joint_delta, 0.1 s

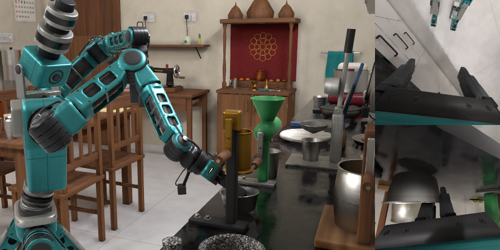R joints 126 -17 139 119 152 41 45, 512 -423 43, 73 -33 -60, 25 94 -22, 14. L joints 131 7 -92 85 131 -97 80, 344 -42 251, 0 0 -100, 0 100 0, 94. Torso joints 83. Camera -43 -1416 456, 37 91 -20, 93 -38 -1

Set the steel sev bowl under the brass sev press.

R491526482503487525491486 L500501500501500500500500
